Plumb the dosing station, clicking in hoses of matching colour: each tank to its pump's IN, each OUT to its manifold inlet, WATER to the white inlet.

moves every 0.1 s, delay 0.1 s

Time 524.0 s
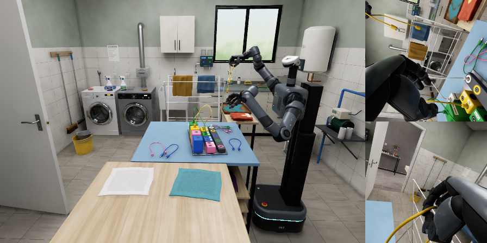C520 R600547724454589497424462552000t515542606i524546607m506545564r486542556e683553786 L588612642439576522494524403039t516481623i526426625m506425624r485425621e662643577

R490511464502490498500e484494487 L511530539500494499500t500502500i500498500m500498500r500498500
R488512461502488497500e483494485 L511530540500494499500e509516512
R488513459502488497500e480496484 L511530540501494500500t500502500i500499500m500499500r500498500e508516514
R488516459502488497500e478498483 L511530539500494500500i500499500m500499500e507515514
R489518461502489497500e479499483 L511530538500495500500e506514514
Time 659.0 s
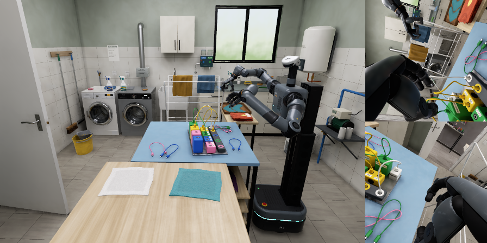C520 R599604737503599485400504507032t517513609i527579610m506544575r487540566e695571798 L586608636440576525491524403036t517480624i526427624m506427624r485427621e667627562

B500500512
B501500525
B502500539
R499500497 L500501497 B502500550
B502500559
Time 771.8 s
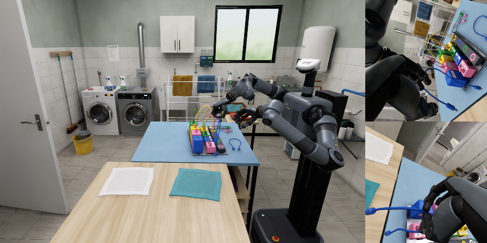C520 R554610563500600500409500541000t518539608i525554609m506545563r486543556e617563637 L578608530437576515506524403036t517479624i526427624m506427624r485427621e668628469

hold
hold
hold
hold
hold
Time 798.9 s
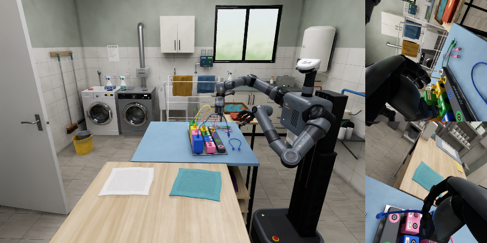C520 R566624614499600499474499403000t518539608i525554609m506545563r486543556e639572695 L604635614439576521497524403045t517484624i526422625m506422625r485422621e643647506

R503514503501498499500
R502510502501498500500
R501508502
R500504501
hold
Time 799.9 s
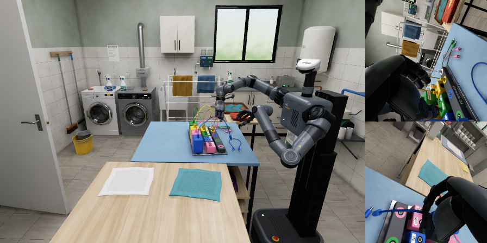C520 R567630616500600500477500403000t518539608i525554609m506545563r486543556e639574695 L604635614439576521497524403045t517484624i526422625m506422625r485422621e643647506

hold
hold
hold
hold
hold
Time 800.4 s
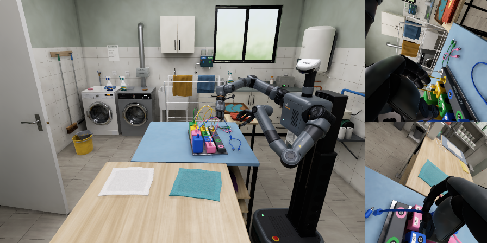C520 R567631616500600500477500403000t518539608i525554609m506545563r486543556e639574695 L604635614439576521497524403045t517484624i526422625m506422625r485422621e643647506

hold
hold
hold
hold
hold
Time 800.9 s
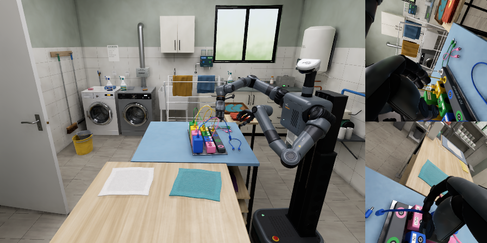C520 R567631616500600500477500403000t518539608i525554609m506545563r486543556e639574695 L604635614439576521497524403045t517484624i526422625m506422625r485422621e643647506

hold
hold
hold
hold
hold
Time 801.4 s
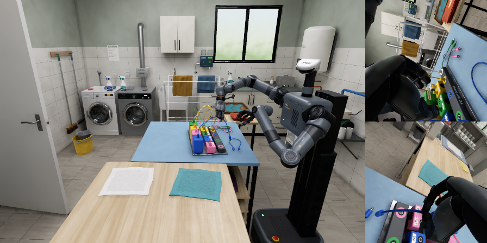C520 R567631616500600500477500403000t518539608i525554609m506545563r486543556e639574695 L604635614439576521497524403045t517484624i526422625m506422625r485422621e643647506

hold
hold
hold
hold
hold
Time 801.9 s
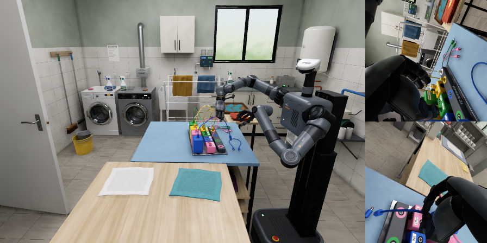C520 R567631616500600500477500403000t518539608i525554609m506545563r486543556e639574695 L604635614439576521497524403045t517484624i526422625m506422625r485422621e643647506

hold
hold
hold
hold
hold
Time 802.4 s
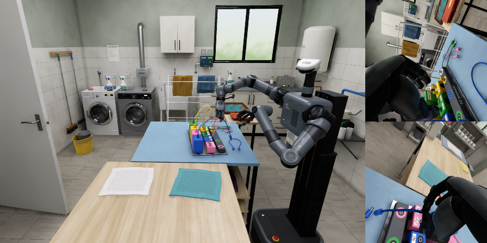C520 R567631616500600500477500403000t518539608i525554609m506545563r486543556e639574695 L604635614439576521497524403045t517484624i526422625m506422625r485422621e643647506

hold
hold
hold
L490513495498507496500
L480525490496514493500
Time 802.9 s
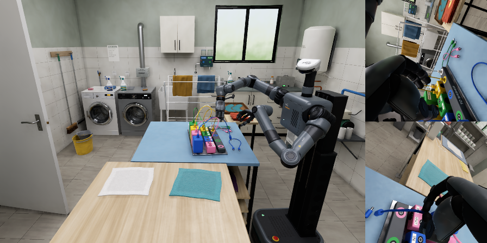C520 R567631616500600500477500403000t518539608i525554609m506545563r486543556e639574695 L604636614439577522495524403045t517484624i526422625m506422625r485422621e643647506

L474530487495516492500
L474530488495516492500
L476528491496514492500
L477524495497511494500t500498500i500503500m500503500r500502500
L478519500498506497500t500492499i500505499m500502499r500503500
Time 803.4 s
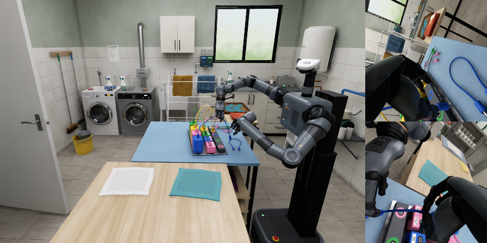C520 R567631616500600501477500403000t518539608i525554609m506545563r486543556e639574695 L592652608460587529471518406045t517484624i526422625m506422625r485422621e643645502

L480514503t500497500i500503500m500502500r500502500
L484509504t500496500i499505500m500505500r500505500
L489504503t500497500i500504500
L495501501i500504500m500505500r500505500
L498501500t500496499i500503499m500501499r500503500
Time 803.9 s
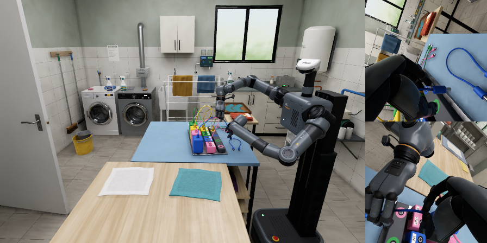C520 R567631616500600500477500403000t518539608i525554609m506545563r486543556e639574695 L584658610462588530468518407032t517477623i526429625m506429625r485428621e640644507

L500500500t501487497i499508498m500503499r500502500
Lt500501500i500501500m500501500
Lt501494499i500504500m500503500
Lt500506502i500496501m500500501
hold
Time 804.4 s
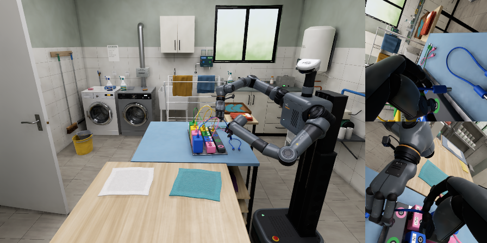C520 R567631616500600500477500403000t518539608i525554609m506545563r486543556e639574695 L583658610462588529468517407021t517471622i525435624m506432624r485430621e640644508

hold
hold
hold
hold
hold
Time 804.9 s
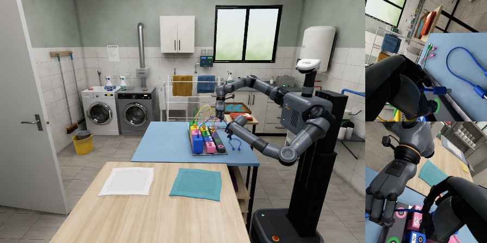C520 R567631616500600500477500403000t518539608i525554609m506545563r486543556e639574695 L583658610462588529468517407028t517475624i526431624m506431625r485430621e640644507

hold
hold
hold
L502500500t500499500i500501500m500501500r500501500
L503499499t500496500i500502500m500503500r500502500
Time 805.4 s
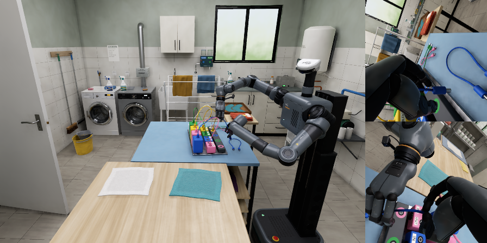C520 R567631616500600500477500403000t518539608i525554609m506545563r486543556e639574695 L583658610462588529468517407028t517475624i526431624m506431625r485430621e640644507

Lt500494500i500504500m500506500r500504500
Li500504500m500506500r500504500
Lt500495500i500504500m500506500r500504500
Lt500496500i500504500m500506500r500504500
Lt500496500i500504500m500506500r500504500
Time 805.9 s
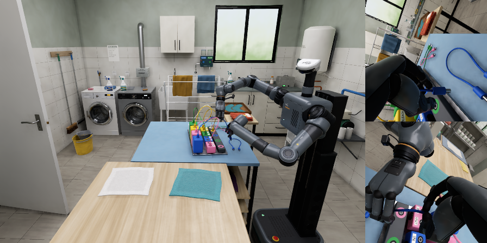C520 R567631616500600500477500403000t518539608i525554609m506545563r486543556e639574695 L584658609462588529468517407015t517469624i525436625m506439625r486435621e640644507

L501500500t500496500i500505500m500506500r500504500
Lt500495500i500505500m500506500r500504500
Lt499495500i500505500m500506500r500504500
Lt499495500i500505500m500506499r500504500
Lt500495500i500505500m500506499r500504500
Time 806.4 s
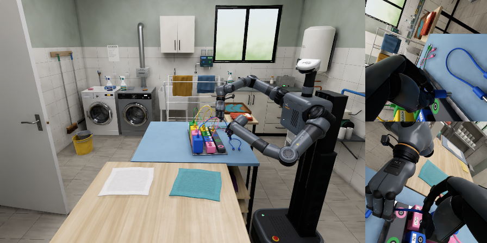C520 R567631616500600500477500403000t518539608i525554609m506545563r486543556e639574695 L584658609462588529468517407000t517462624i524443625m506448625r486442621e640644507

Lt500494500i499506500r500504500
L500500500t500492499i500501499r500504500
Lt501492497i500505498r501508500
Lt501488496i499508497m500505498
hold
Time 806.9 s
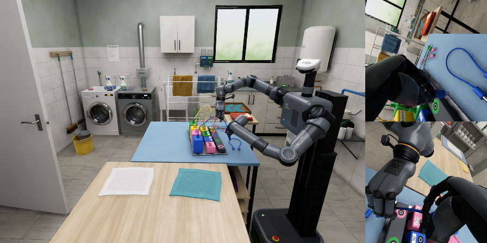C520 R567631616500600500477500403000t518539608i525554609m506545563r486543556e639574695 L584658609462588529468517407000t516460625i524444625m506450626r487449621e640644507

hold
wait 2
Rt500503498i500497498m500499502r500499502
Rt499495499i500505499m500499505r500498506
Rt499488500i501511500m500499510
Rt499487501i501512500m500501508r500497507
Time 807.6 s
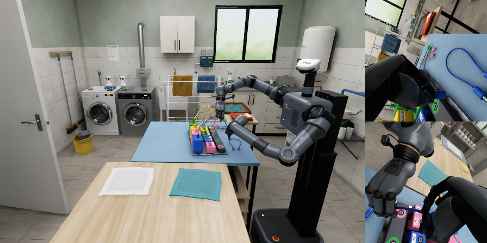C520 R567631616500600500477500403000t518538607i525555609m506544565r487542558e639574695 L584658609462588529468517407000t516461625i524446625m506451625r487453621e640644507

Rm500500506r500499505
Rt500496500m500500503r500500504
hold
R500500500499500500500t500499499i500501500r500500501
R500500498494500500500t500493500i501506500
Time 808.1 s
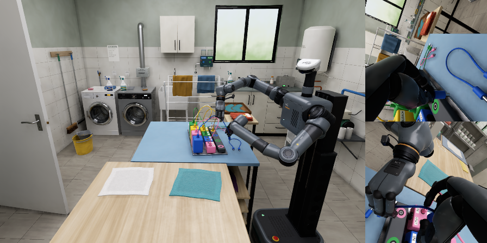C520 R567630616500600500477500403013t517526608i526567609m506544575r487541566e639574695 L584658609462588529468517407000t516461625i524446625m506451625r487453621e640644507

R501500495488500499500t500488502i501512501
R501499493484500499500t500489502i501511502 L500498501500499501500
R500497492482500500500 L499496503501497502500
R500494491482500499500t500498500 L497493506501492505500
R501490491483500499500 L494492510501486507500
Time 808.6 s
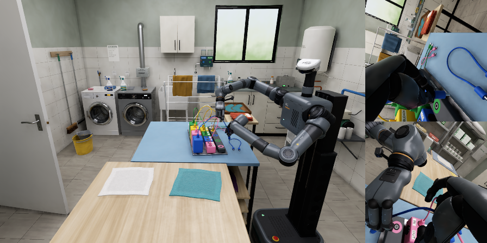C520 R567630612501598478477479405031t517514609i527579610m506544575r487540566e641578698 L584657610460587529470518406000t516461625i524446625m506452625r487453621e640644507

R501487495488500500500 L489492512501484509500
R501485499 L483493512502484509500
R501480502 L475495510502487507500
R502475504500501499500e506489501 L468497507501492505500t502487496
R502476505500504498500e509487502 L461498504501496503500t502486496i499508497m500504498
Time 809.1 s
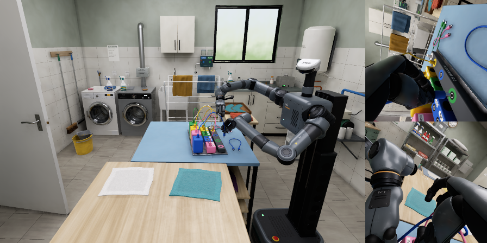C520 R568622609502592462477463410032t517514609i527579611m506544575r487540566e643580700 L575653615442579518493517402000t516461625i524446625m506452625r487453621e638643510

R503480506501506498500 L456499502501498502500t502485495i499509497
R504484508503510497500 L457500501500499501500t502484495
R504486510503515495500 L462501501t502483494i499510496
R506488512504519494500 L472502501t502482494i499511496m500505497
R507489513505523493500 L482503500t502481493
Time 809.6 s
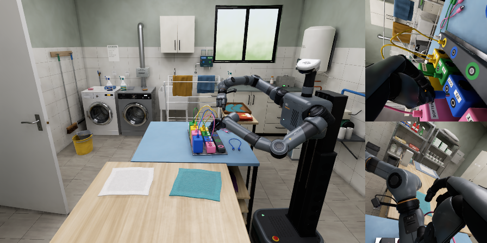C520 R569612614501593464461468414032t517514609i527579611m506544575r487540566e650574702 L553653616439578515497517402000t516461625i524446626m506452625r487453621e631638519

R508491514505527492500 L492502500t502480493i499512496
R508492515506528492500 Lt502482494i499511496m500504498
R507493515506528492500 Lt501487496i499508497m500502499
R505495514505526492500
R504496513505524492500
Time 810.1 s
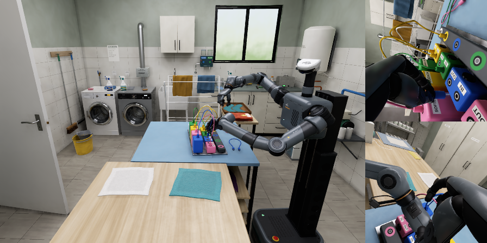C520 R573607622499597475421484441032t517514609i527579611m506544575r487540566e662570706 L548654617439577516497517402000t516460625i524446626m506453625r487453621e630637521

R504497512505524492500
R505496511505523493500
R505496511505521494500 L500500499
R504497509504517495500
R503498507503513496500e498495498 Li499509497
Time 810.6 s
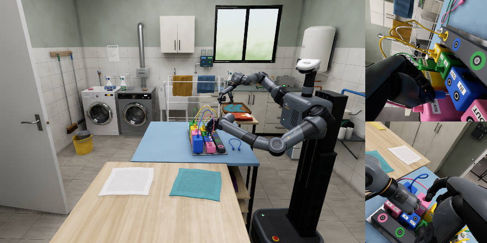C520 R575605629503599484402500480032t517514609i527579611m506544575r487540566e664569706 L548654617439577516497517402000t516460625i524445626m506453625r487453621e630637521

R501499504501507497500
hold
hold
hold
L501503500
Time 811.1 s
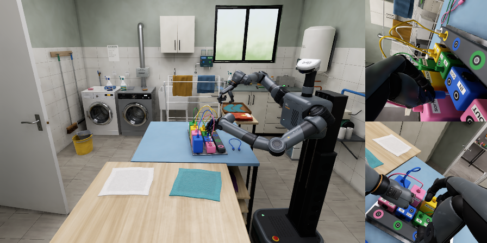C520 R576604631506599486400504492032t517514609i527579611m506544575r487540566e663567705 L548654616439577516497517402000t516460625i524445626m506453625r487453621e630637521

L501506499
L501507499
L501507499
L501506499
L501505499
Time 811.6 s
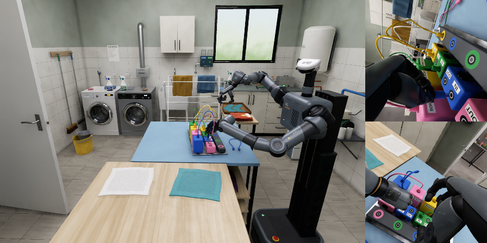C520 R576604631506599486400504492032t517514609i527579611m506544575r487540566e663567705 L548657616439577516497517402000t516460625i524445626m506453625r487453621e631638521

L500504500
L499505501
L498505502
L497505503
Lt502485495m500503498
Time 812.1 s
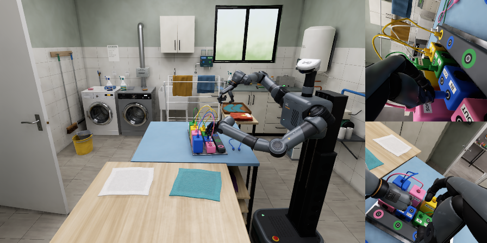C520 R576604631506599486400504492032t517514609i527579611m506544575r487540566e663567705 L548659617438577516496517402000t516460625i524445626m506453625r487453621e631639521

Li499510497
Lt501489496i499507497m500502499
hold
L499504499
L498507499
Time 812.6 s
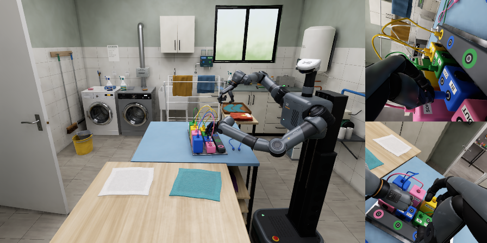C520 R576604631506599486400504492032t517514609i527579611m506544575r487540566e663567705 L547660617438577516496518402000t516460624i524445625m506453624r487453621e631639522

L498512499499500499500
L497515498
L497517498498500498500
L497519498
L496522497t502490497
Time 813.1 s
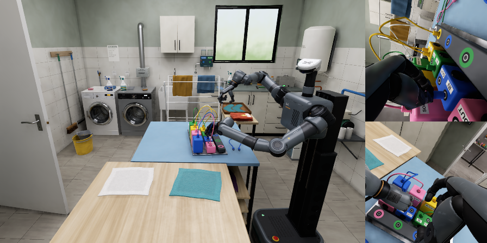C520 R577604631505599486400504492032t517514609i527579611m506544575r487540566e663567705 L547662617439578516496517402000t515459624i524445625m506453625r487453621e631639523

L495524496497499498500
L495522497497499497500
L495522496
hold
hold
L496516497499500499500t503493498i500506498m500501499r500498501
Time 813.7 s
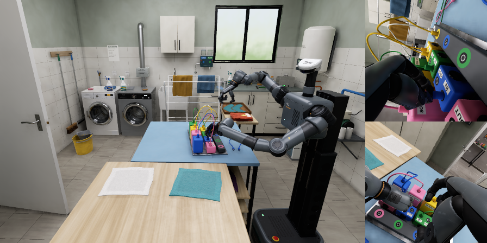C520 R577604631505599486400504492032t517514609i527579611m506544575r487540566e663567705 L547663617439578516497517402000t514459624i524445625m506452625r487453621e631640524

L498509498500500500500t502504500i500496500m500490501r499489501
L499503499t502516500i501486500m500480500r498480501
L500498500t502520500i502483500m500478500r498478500
L501495501t502519499i502484499m500480499
L502494501t501509499i501492499m500491499r499492499
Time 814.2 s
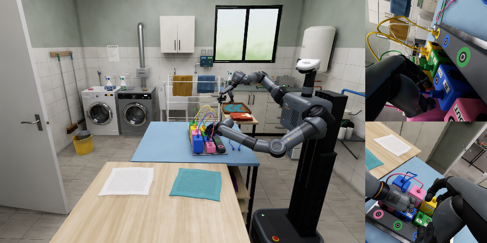C520 R575605631506599486400505492032t517514609i527579611m506544575r487540566e663568705 L547663617440578516497517402026t517474624i526431625m506432625r486432622e632640523

L503497500t500503500i500498500m500497500
R501500500 L504498500i500501500m500501500
L510499500
L515498499
L515496499
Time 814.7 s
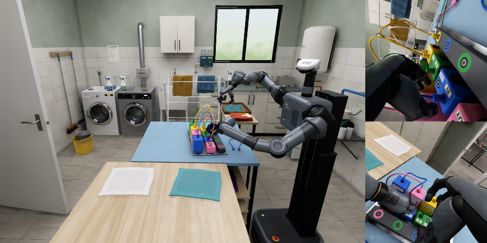C520 R576604632506599486400504492032t517514609i527579611m506544575r487540566e663567705 L551661617439578516497517402036t517480624i526427625m506427624r485427621e632640521

L513493499
L517487499
L524481499
L530476499
L534474498
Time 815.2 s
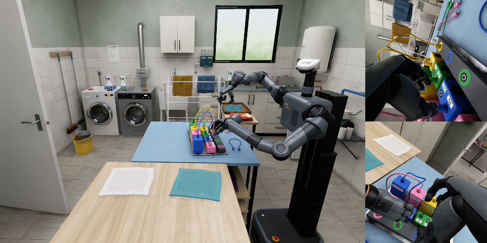C520 R576604632506599486400504492032t517514609i527579611m506544575r487540566e663567706 L561654617439578515497517402036t517480624i526427625m506427624r485427621e634641516

L534473496
L532473493
L526475485
L519476477
L512477466501500500500
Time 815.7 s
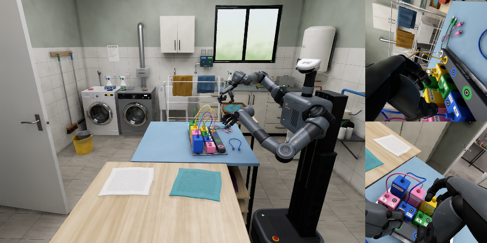C520 R576604632506599486400504492032t517514609i527579611m506544575r487540566e663567706 L577640612439578515497517402036t517480624i526427625m506427624r485427621e636640509

L507478457501499500500
L503479452501499500500
L500480449501498500500
L498482448501498500500
L497482449501499500500
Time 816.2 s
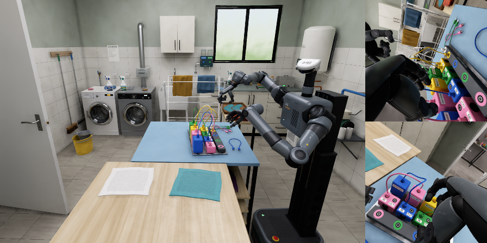C520 R576604631506599486400504492032t517514609i527579611m506544575r487540566e663567706 L580629590438577516499519402036t517480624i526427625m506427624r485427621e644638493

L497482450501499500500
L497482449501498500500
L497482449501498500500
L497482449501498500500
L497482449501498500500
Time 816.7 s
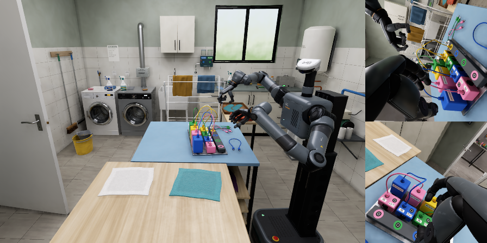C520 R576604632506599486400504492032t517514609i527579611m506544575r487540566e663567706 L580619560438577516502522402036t517480624i526427625m506427624r485427621e656635480

L496482449501498501500
L496483450501498501500
L497484452501498500500
L498487462
L498491475
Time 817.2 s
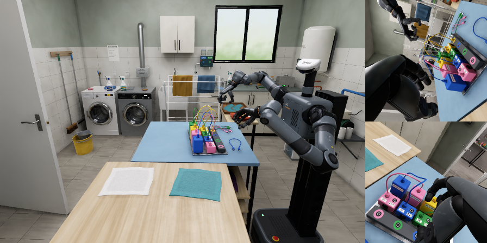C520 R576604631506599486400504492032t517514609i527579611m506544575r487540566e663567706 L579610534437576516505524403036t517480624i526427625m506427624r485427621e665632473

L498495488500499500500
L499498496
hold
hold
B500500499
B497500491
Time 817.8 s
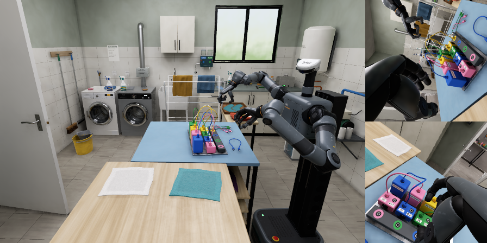C520 R576604632506599486400504492032t517514609i527579611m506544575r487540566e663567706 L578608530437576515506524403036t517480624i526427625m506427624r485427621e666631471

B493500475
L501500502 B488500456
R503499503500501501500 B484501442
R503499504 L502498504 B481501435
B481501433
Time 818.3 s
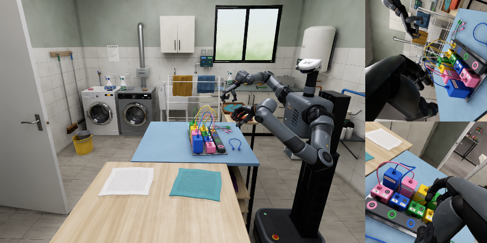C520 R586605646504599486400504503032t517514609i527579611m506544575r487540566e681567710 L577608545439576522495524403036t517480624i526427625m506427624r485427621e658631477

B481501436
B483501443
B487501456
B492500472
R498500499 L499501499 B497500489
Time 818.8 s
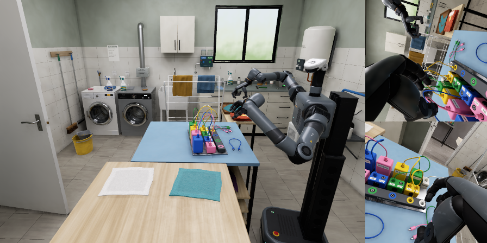C520 R612604672500599485403504526032t517514609i527579611m506544575r487540566e719568712 L581608575446576535473524407036t517480624i526427625m506427624r485427621e644631491

R497501498 L498501497
hold
hold
R501499500
hold
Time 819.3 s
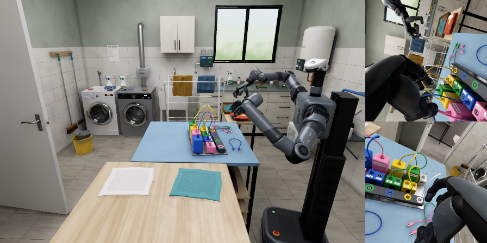C520 R614605673500599485404504528032t517514609i527579611m506544575r487540566e722567712 L580608577446576536472524407036t517480624i526427625m506427624r485427621e643631492

hold
hold
hold
R497506496501501500500t500501500i500499500
R494514492501503500500t501505499i500495499m500500498r500500499
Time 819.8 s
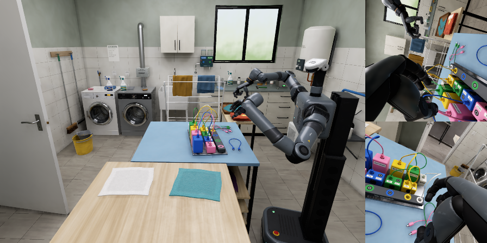C520 R614604673500599485404504528032t517514609i527579611m506544575r487540566e722567712 L581608577446576536472524407036t517480624i526427625m506427624r485427621e643631492

R489525486502505499500t500504498m500500501r500500501
R483535480503507499500t500502500i500498500m500500499r500500499
R479542475504509499500t500501499i500497499m500500501r500500501
R478545474504510499500
R477549473504510500500t500505498i499494497m500500499r500500499e448509491
